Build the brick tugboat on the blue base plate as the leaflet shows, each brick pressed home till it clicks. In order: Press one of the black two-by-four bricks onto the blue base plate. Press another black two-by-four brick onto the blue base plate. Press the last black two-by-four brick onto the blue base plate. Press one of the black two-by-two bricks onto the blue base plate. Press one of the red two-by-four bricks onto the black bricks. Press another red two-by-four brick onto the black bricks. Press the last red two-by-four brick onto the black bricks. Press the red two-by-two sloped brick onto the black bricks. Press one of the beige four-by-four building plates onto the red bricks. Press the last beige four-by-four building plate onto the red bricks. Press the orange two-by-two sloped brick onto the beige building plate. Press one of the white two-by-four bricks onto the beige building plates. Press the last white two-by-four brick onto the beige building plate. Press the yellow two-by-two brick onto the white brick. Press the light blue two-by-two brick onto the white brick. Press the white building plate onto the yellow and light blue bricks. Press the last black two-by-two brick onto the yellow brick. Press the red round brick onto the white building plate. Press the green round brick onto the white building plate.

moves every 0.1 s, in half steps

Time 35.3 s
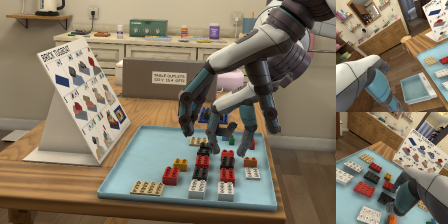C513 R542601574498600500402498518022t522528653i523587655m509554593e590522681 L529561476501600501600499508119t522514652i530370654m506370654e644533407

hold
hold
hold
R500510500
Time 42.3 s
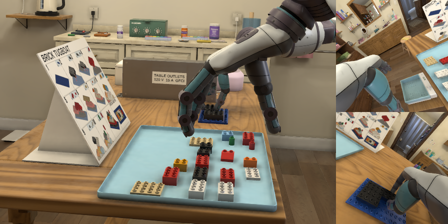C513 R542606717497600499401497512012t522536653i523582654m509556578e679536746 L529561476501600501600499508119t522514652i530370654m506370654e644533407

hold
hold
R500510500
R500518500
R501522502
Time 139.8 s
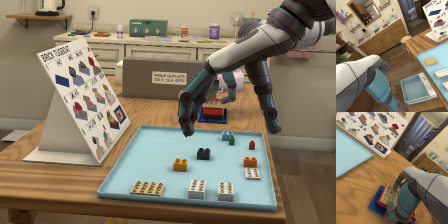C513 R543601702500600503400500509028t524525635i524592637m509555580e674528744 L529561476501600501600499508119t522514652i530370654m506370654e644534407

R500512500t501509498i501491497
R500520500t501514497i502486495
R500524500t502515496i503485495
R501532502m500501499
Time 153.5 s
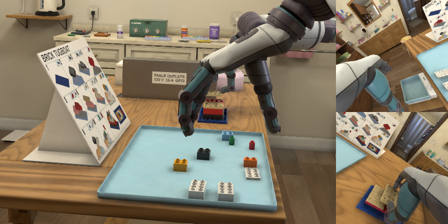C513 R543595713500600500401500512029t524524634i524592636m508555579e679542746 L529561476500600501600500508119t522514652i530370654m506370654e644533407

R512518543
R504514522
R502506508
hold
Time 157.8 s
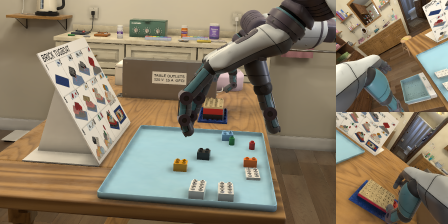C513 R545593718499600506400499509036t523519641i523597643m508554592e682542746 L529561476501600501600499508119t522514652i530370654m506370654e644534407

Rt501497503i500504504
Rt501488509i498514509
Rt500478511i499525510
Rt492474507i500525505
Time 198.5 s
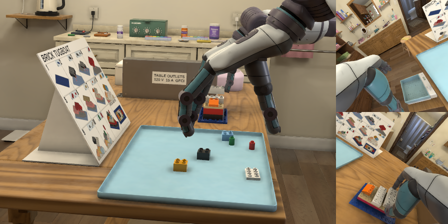C513 R545591718499600500401499511036t521519653i521596654m509555579e683537746 L529561476501600501600499508119t522514652i530370654m506370654e644533407

R499522498
R498522496
R500520496
R501514497
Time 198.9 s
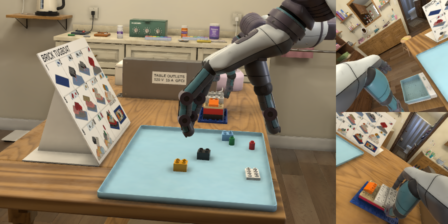C513 R545595717499600500401499511036t521519653i521596654m509555579e683538746 L529561476501600501600499508119t522514652i530370654m506370654e644533407

R500506500
R500504500
R500504500
hold
hold
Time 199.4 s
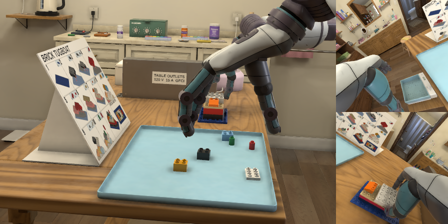C513 R545596717498600500401498511036t521519653i521596654m509555579e683538746 L529561476501600501600499508119t522514652i530370654m506370654e644533407

R500510500
R500516500
R500522500
R498528501500500500500
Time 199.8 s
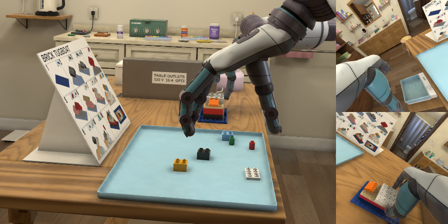C513 R545596717498600500401498511036t521519653i521596654m509555579e683539746 L530561476500600501600500508119t522514652i530370654m506370654e644533407

R501534502501500502500
R501540502
R499536503499500494500e488498499
R496530502499500489500
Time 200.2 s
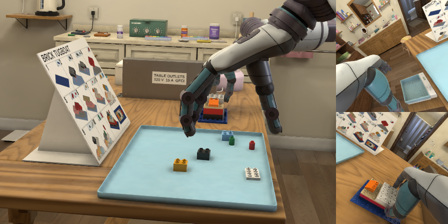C513 R545598717499600500401499511036t521519653i521596654m509555579e682539746 L530561476500600501600500508119t522514652i530370654m506370654e644533407

R498526501498500492500
hold
hold
hold
R501518502t502524496i503477496m500501500
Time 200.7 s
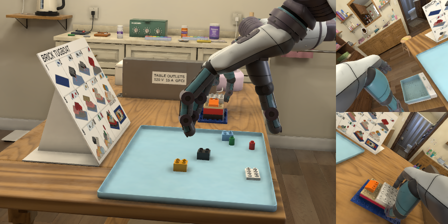C513 R545598717500600500401500511036t521519653i521596654m509555579e681538746 L530561476500600501600500508119t522514652i530370654m506370654e644533407

R501510502t501508499i501492499m500501500
R501506502t500499500i500500501m500499500
R500502500i500501500m500499500
R500498500
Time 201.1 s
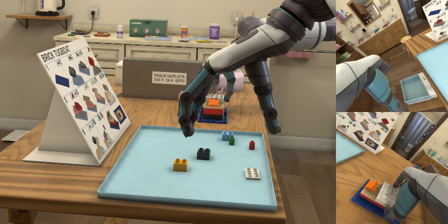C513 R545598717501600500401501511039t521517653i521598654m509555579e681538746 L529561476501600501600499508119t522514652i530370654m506370654e644533407

R500496500t500499500
R500486500t500498500i500502500
R500474500t500493500i500506500m500500504
R500468500t500495500i500507500m500500507
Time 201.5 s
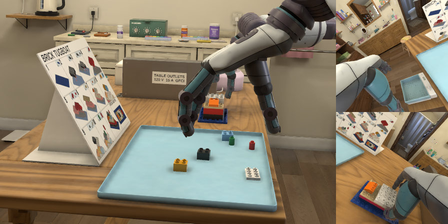C513 R545595717501600500401501511046t521512653i521602654m509555581e681538746 L529561476501600501600499508119t522514652i530370654m506370654e644533407

R500472500t500497500i500503500m500498509
R500484500t501500500m500500508
Rm500500506
Rt500501500m500501504
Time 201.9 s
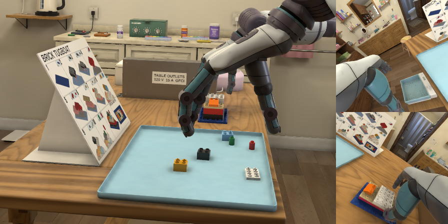C513 R545592717501600500401501511047t521511653i521604654m509554591e681537746 L529561476501600501600499508119t522514652i530370654m506370654e644533407

hold
R499498498t500503500i500497500
R498490490t500506500i500494500
R496482478t500509500i500491500
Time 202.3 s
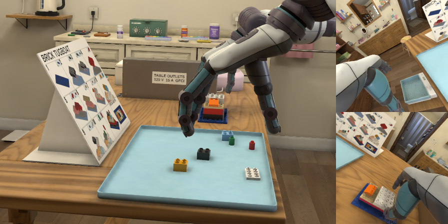C513 R544590716501600500401501511041t521515653i521600654m509554592e681537746 L529561476501600501600499508119t522514652i530370654m506370654e644533407

R492482455t500511500i501490500e476486496
R485484432t500511500i501489500e466484494
R480486412t500501500i500498500e454484491
R480490401t501510499i501489499m500500498
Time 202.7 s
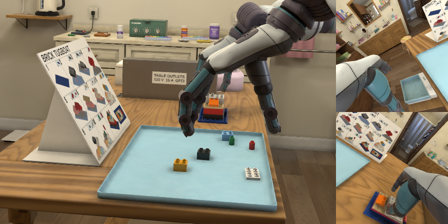C513 R541587700501600500401501511027t521524653i522590654m509554592e674534745 L529561476501600501600499508119t522514652i530370654m506370654e644533407

R480494397t500499500i500499500m500500501
R478498393t500502501i500499501e432488482
R476498394t500504500i500496500m499500500e431486480
R476498394t501515497i502485497m500500496e429486476
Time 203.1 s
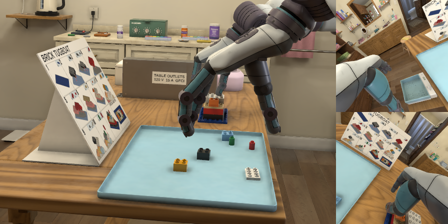C513 R536586677501600500401501511019t522530653i523584654m508554592e659531741 L529561476501600501600499508119t522514652i530370654m506370654e644533407

R479500395501500502500t500501500i500501500m499500500e427490473
R478500393t500495501m500500502e426488469
R478504393e420488463
R476504394e421488460
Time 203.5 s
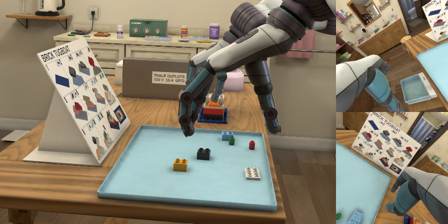C513 R531586654500600500401500511021t522529653i523587655m508554593e642528734 L529561476501600500600499508119t522514652i530370654m506370654e644533407

R478506393t500499500e418492453
R478506393e418494448
R479506395e421494445
R479506395499500503500e424498443
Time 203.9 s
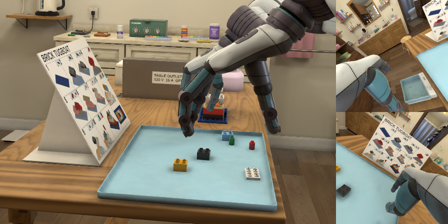C513 R526588630500600500401500512022t522529653i522587655m508554593e624527722 L529561476501600501600499508119t522514652i530370654m506370654e644533407

R477508396e423498435
R476510394e426496433
R478510393e428498428
R479510395e429502421
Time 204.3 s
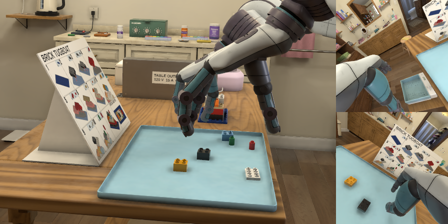C513 R521590607500600500401500512022t522529653i522587655m508554593e608526707 L529561476501600500600499508119t522514652i530370654m506370654e644533407

R479516395e434506421
R477516396e439504418
R477522396e442508415 Le500502500
R479522399499500503500e447514417
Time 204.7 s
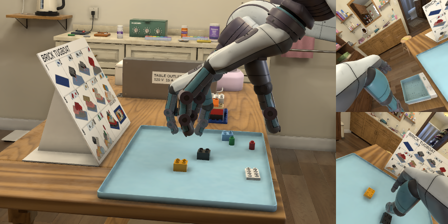C513 R516594584500600500401500512022t522529653i522587655m508554593e594527689 L529561476501600500600499508119t522514652i530370654m506370654e644533407

R485528412e457520428
R485524427e467512434
R490528451
R494526474
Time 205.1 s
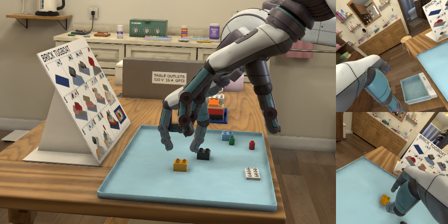C513 R513599570499600500401499512022t522529653i522587655m508554593e586530675 L529561476501600501600499508119t522514652i530370654m506370654e644533407

R498518492
hold
hold
hold
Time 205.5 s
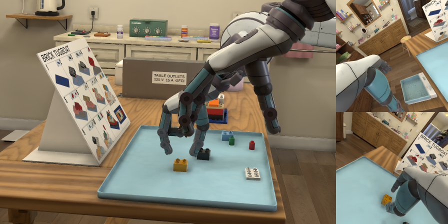C513 R513601570498600500401499512022t522529653i522587655m508554593e585532674 L529561476501600501600499508119t522514652i530370654m506370654e644533407

R502510499501500502500
R502522499
R500526500502500499500
R498524501
